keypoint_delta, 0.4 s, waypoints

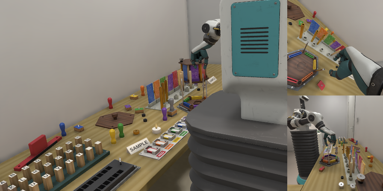R 256 364 1475, 5 100 5, -80 0 60, 22, tips 15 21 124, 15 73 125, 6 44 74, -10 40 66, -22 39 60. Base. Camera 546, -3 32 95, 99 10 0

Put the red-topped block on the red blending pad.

R592630518481501474498501501t500500500i500500500m501500500r499500500l500500500 B500500500
